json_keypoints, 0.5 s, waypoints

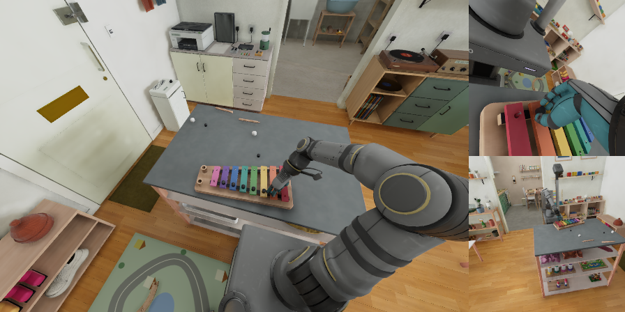R 329 77 78, 0 0 -100, -73 69 0, 17, tips 12 25 104, 18 54 105, 3 55 105. Base. Head 15 52. Camera 30 161 664, 58 17 -79, 26 -97 -1
{"arm": {"points": [328.6, 76.9, 197.6, 342.1, 64.1, 77.6, 315.1, 89.6, 77.6], "thumb": [12.5, 24.7, 104.2], "index": [17.9, 54.1, 105.1], "middle": [3.1, 54.8, 105.3]}, "base": [0.0, 0.0, 0.000], "head": [0.263, 0.908]}

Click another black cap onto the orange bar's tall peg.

{"arm": {"points": [326.8, 78.6, 208.4, 340.2, 65.9, 88.4, 313.5, 91.2, 88.4], "thumb": [12.7, 25.4, 104.2], "index": [17.9, 54.0, 105.1], "middle": [3.1, 54.5, 105.3]}, "base": [0.0, 0.2, 0.000], "head": [0.261, 0.908]}
